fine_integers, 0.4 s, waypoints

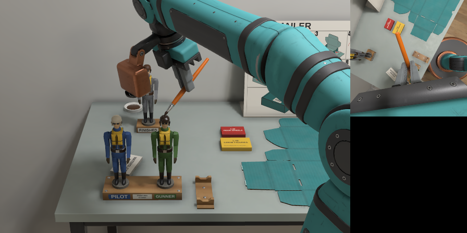R 469 -145 272, -1 -35 -94, -100 2 1, 10. Base. Camera -282 534 718, 67 -58 -46, -65 -76 0
46864,-14537,27161,20000,-20461,3533,961,0,0,0

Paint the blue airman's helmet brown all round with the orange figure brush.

46513,-14407,28174,20061,-20500,3486,0,62,50,2
